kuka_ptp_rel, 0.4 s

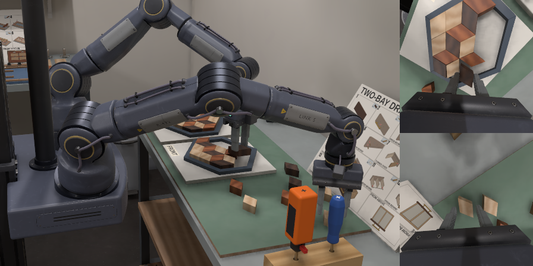R joints 25 56 17 50 -36 72 -67, 613 -404 48, 0 0 -100, -88 48 0, 46. L joints -23 57 11 73 -30 64 -13, 517 -47 81, 0 0 -100, 87 50 0, 33. Torso joints 541. Base. Camera -65 -1374 707, 30 87 -38, 95 -32 3

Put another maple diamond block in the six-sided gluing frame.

R: PTP_REL {A1 0.29, A2 0.07, A3 0.06, A4 0.67, A5 -0.12, A6 -1.10, A7 -0.32}
R: GRIP(40.3)
L: PTP_REL {A1 0.11, A2 0.46, A3 -0.09, A4 0.09, A5 -0.13, A6 -0.41, A7 -0.12}
L: GRIP(27.5)
